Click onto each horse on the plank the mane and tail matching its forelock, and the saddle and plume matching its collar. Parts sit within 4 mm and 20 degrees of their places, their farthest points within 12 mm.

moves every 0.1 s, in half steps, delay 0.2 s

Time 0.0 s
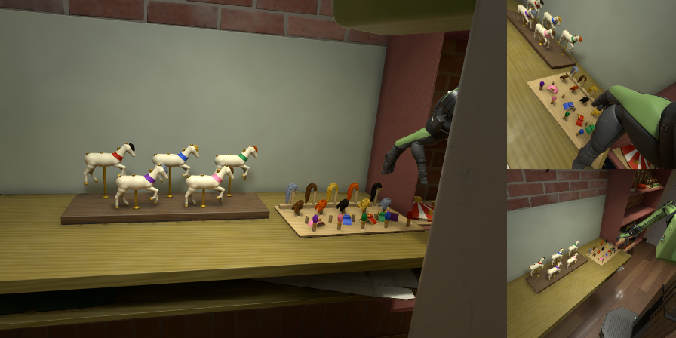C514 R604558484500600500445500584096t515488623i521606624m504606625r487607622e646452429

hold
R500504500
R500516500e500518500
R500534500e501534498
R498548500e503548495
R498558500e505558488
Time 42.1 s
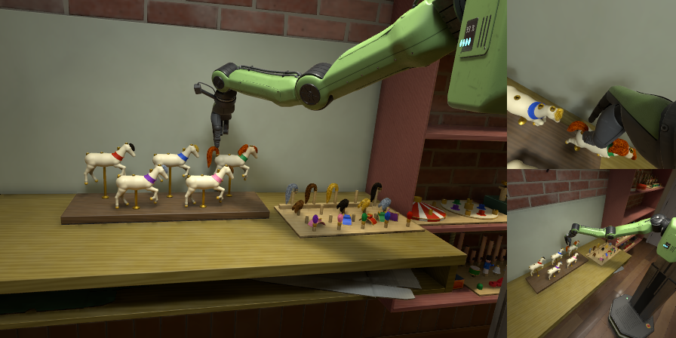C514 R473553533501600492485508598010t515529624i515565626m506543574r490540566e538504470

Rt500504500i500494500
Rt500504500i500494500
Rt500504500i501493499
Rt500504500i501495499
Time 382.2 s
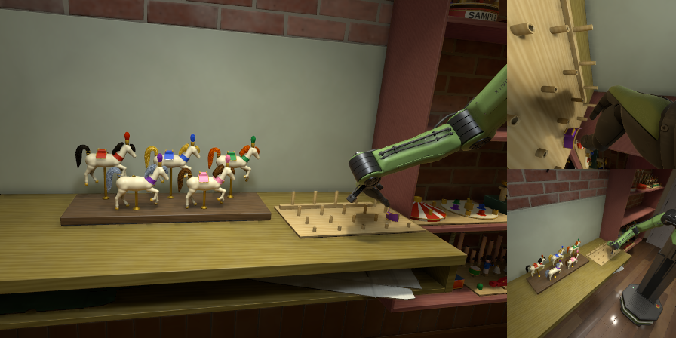C514 R603586514575562521476496597021t515522625i515572626m506544574r490540566e640524482

hold
R520518503t500503499i500498499
R538534507t501508499i501493499m500500499r500500499
R542540507498500501500t500504500i500496500m499500500r500500501
R531534505t500502500i500498500m499500500r501500500
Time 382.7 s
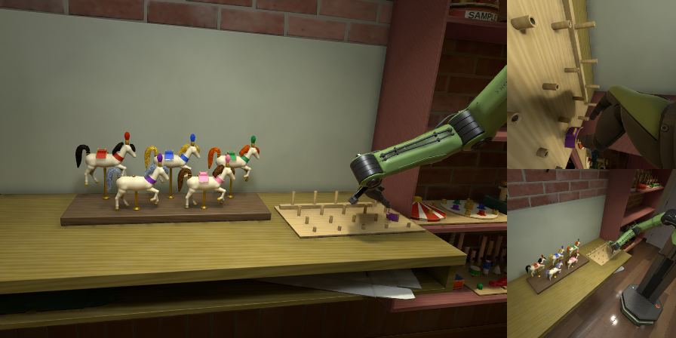C514 R605588514575562521475496597019t515524624i515571625m506544574r490540566e641524482

R516528501497502502500t500507498i500493498m500500498r500500498
R504524499497502502500t500502500i500498500m501500500r500500499
R499518498t500506499i500495499m501500499r500500499
R500512500498500501500t500496501i500503501m500500502r500500502
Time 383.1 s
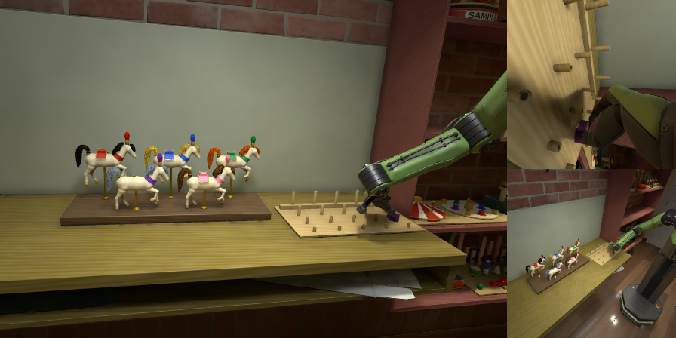C514 R611595515575564520476498597009t515530623i515565624m506544573r490540565e644525480

R500506500
Rr500500501
R499500498500500500500
hold
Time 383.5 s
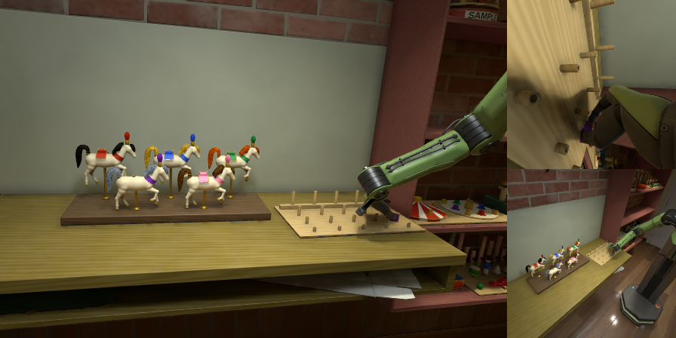C514 R611597515574565519477499597012t515528624i516566625m506543574r490540566e644526479

hold
R500500500
Rt500505500i500497500
hold
Rt500505500i500496500
Rt500504500i500496500
Rt500504500
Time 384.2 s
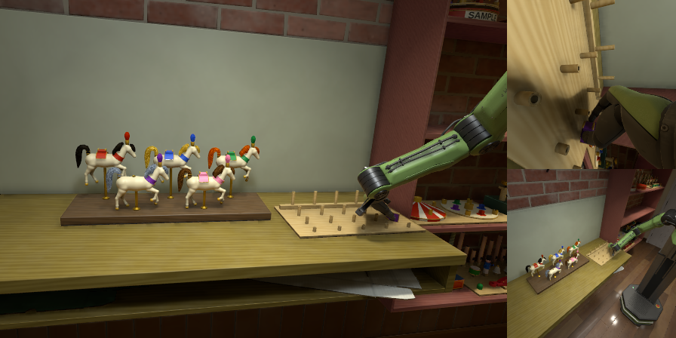C514 R611597515574565518477499597009t515531624i516565625m506543575r490540566e644526479

Rt500504500i500496500
Rt500502499i500498499m500500499
Rt501506498i501493498m500500498r500500498
Rt501509497i502490497m500500497r500500497
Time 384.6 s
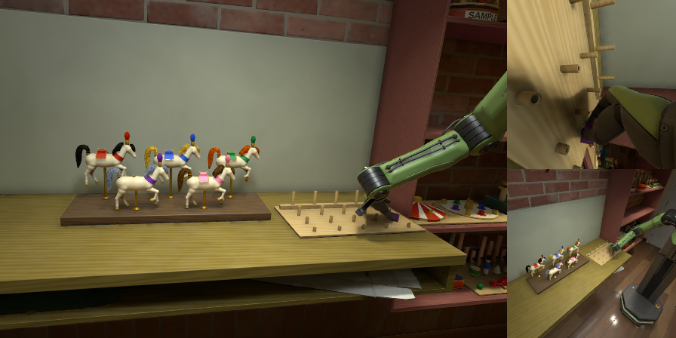C514 R611597515574565518477499597005t515534625i516563626m506543575r490540566e644526479

Ri501491497m500500497r500500497
Rt501510497i501491497m500500497r500500497
Rm500500497r500500497
Rm500500497r500500497
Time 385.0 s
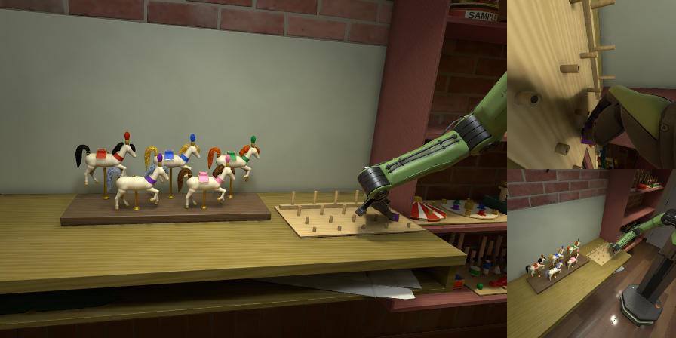C514 R611597515574565518477499597004t515534624i516561625m506544572r490540563e644526479

Rm500500497r500500497
hold
Rm500500497r500501497
hold
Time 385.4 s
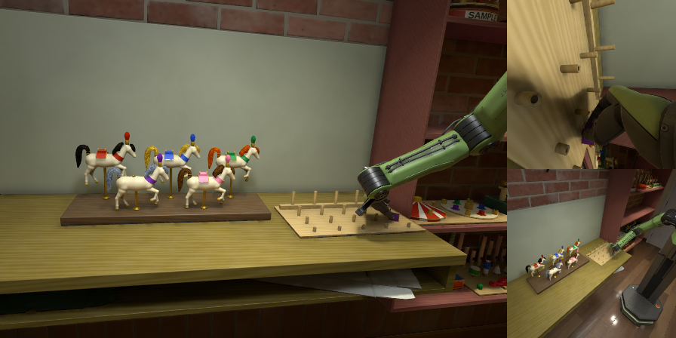C514 R611597515574565518477499597004t515534624i516561625m507544568r490540559e644526479

R500496500
R500488500502500499500m500500497r500501499
R500480500503498498500
R500474497503498498500
R500462497506496498500m500501499r500501499
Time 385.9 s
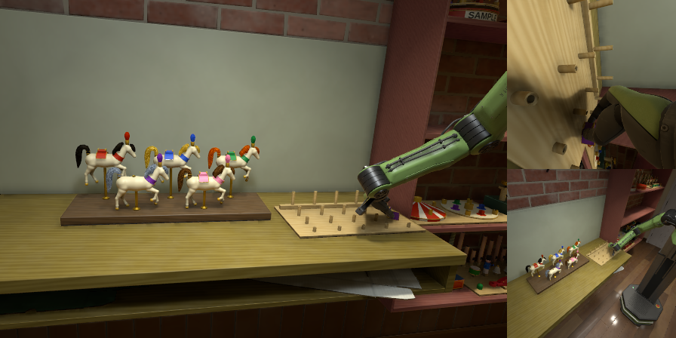C514 R611596515574564519476498597004t515534624i516561625m507544564r490542557e644526480

R500446497510492497500
R500440497512492496500
R500444497509492496500
R500460497508494497500
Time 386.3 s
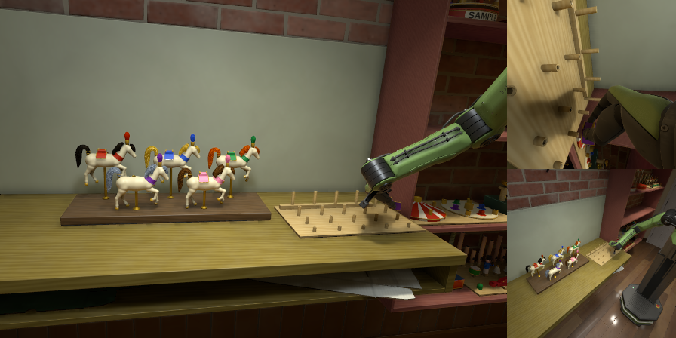C514 R611587515574562526472493596004t515534624i516561625m507545562r490543556e646522483

R500480500
hold
hold
hold
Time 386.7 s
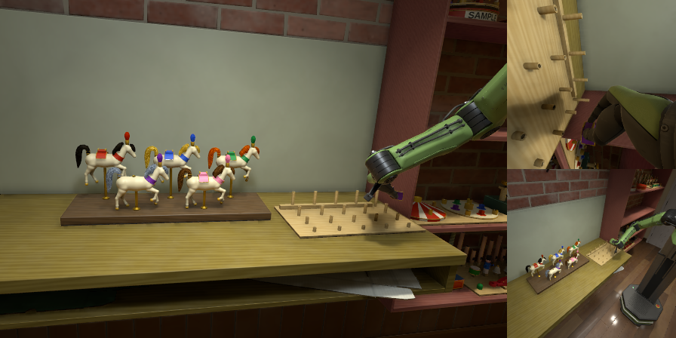C514 R611580515574559531469489594004t515534624i516561625m507545562r490543555e647517487

R488500494499496506500
R473500487497490512500
R460500482494482519500
R452500478492478526500
R448500476490478527500
